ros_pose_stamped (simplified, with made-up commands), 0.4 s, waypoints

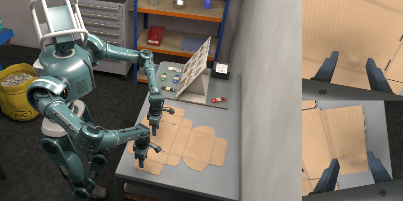R 461 -162 42, 5 3 -100, -2 -100 -4, 52. L 474 57 47, 6 -5 -100, -3 -100 5, 52. Base. Camera 673 -1051 1174, -16 76 -63, 97 23 3
right_pose: {position: {x: 0.4608, y: -0.1620, z: 0.0416}, orientation: {x: -0.999, y: 0.013, z: -0.025, w: 0.018}}
right_gripper: {position: 0.0521}
left_pose: {position: {x: 0.4741, y: 0.0568, z: 0.0468}, orientation: {x: 0.999, y: -0.015, z: 0.031, w: 0.026}}
left_gripper: {position: 0.0523}
base: {forward: 0.0000, left: 0.0000, turn_left: 0.000}

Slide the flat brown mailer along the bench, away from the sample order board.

right_pose: {position: {x: 0.5284, y: -0.1306, z: 0.0454}, orientation: {x: -0.996, y: 0.037, z: -0.071, w: 0.044}}
left_pose: {position: {x: 0.5527, y: 0.1465, z: 0.0491}, orientation: {x: 0.995, y: -0.043, z: 0.069, w: 0.055}}
